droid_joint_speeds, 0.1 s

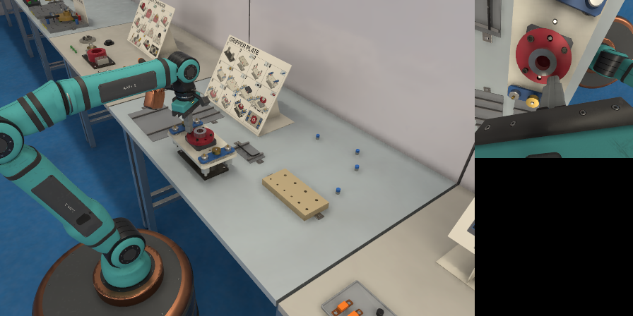R joints -17 -27 119 0 87 -116, 369 97 988, 1 0 -100, -72 -69 -1, 0. Base. Camera 110 -1021 1700, 29 75 -59, 93 -37 -1

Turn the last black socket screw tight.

[0.00, 0.00, 0.01, 0.01, -0.01, -1.75, 1.00, 0.000, 0.000, 0.00]
